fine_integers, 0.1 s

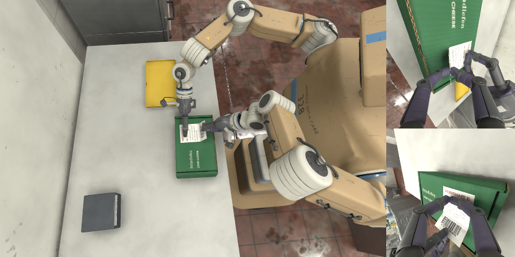R 514 -37 95, 5 64 -77, 2 -77 -64, 0, tips 0 -9 145, 0 4 144. L 434 -37 111, 61 -18 -77, 79 0 62, 0, tips 0 6 145, 0 -6 146. Base. Camera 510 262 867, -3 -38 -93, -100 7 1
51412,-3657,9540,-24442,-48,-679,0,0,-903,14544,0,359,14431,43432,-3693,11080,18345,17189,4556,0,0,551,14531,0,-605,14627,0,0,0

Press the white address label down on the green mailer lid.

51397,-3586,8959,-24371,-52,-638,0,0,-522,14387,0,579,14478,43527,-3706,11348,18338,17184,4561,58,0,951,14531,0,-1005,14627,6,8,0
